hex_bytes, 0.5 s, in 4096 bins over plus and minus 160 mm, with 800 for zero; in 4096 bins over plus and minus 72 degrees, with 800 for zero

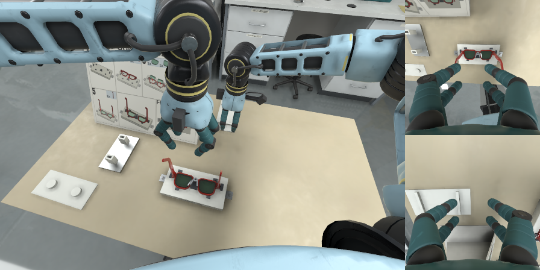R 95 459 391, 0 100 0, -24 0 -97, 52, tips 19 -34 131, 19 34 131, -19 34 131, -19 -34 131. L -31 302 201, -6 100 -1, 97 6 -25, 40, tips 18 28 131, 19 -28 131, -19 -28 131, -19 28 131. Base. Camera 534, 0 81 58, 100 0 0

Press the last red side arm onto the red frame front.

done
